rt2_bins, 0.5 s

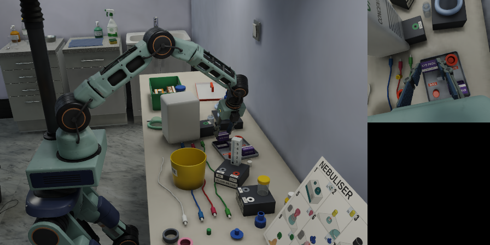R 579 272 81, -12 45 -88, 97 25 0, 48. Base. Camera 321 -1101 793, 6 90 -43, 100 -8 -2

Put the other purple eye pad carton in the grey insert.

0 128 128 108 128 128 128 169 128 128 128
